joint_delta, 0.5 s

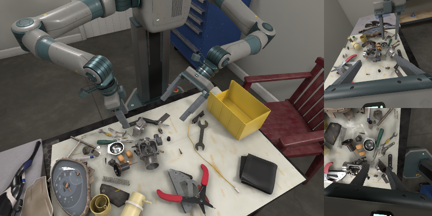R joints 84 71 -87 107 95 -79 139, 548 -415 135, 5 20 -98, -97 25 0, 64. L joints 72 12 -79 93 -104 44 -10, 611 -232 175, 12 -79 -60, -99 -9 -9, 128. Torso joints 653. Camera 1120 -538 815, -60 30 -74, 44 90 1

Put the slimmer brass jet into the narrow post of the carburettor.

L451481511456469447535500
